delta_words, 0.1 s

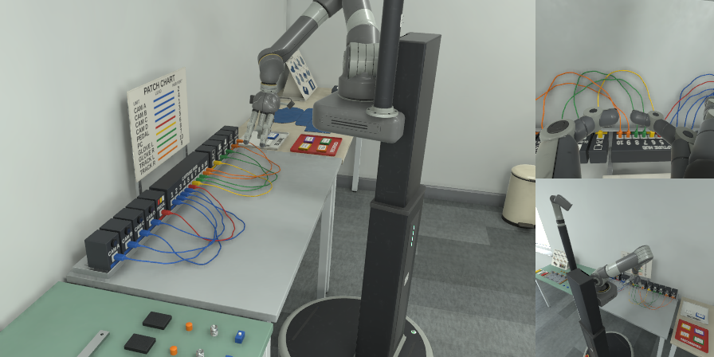R -8 607 1799, -8 100 -4, -27 -6 -96, 16, tips 0 -21 158, 30 125 157, 0 18 160, -30 124 157. Base. Camera 820, 0 40 92, 100 -1 0

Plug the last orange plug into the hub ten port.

done
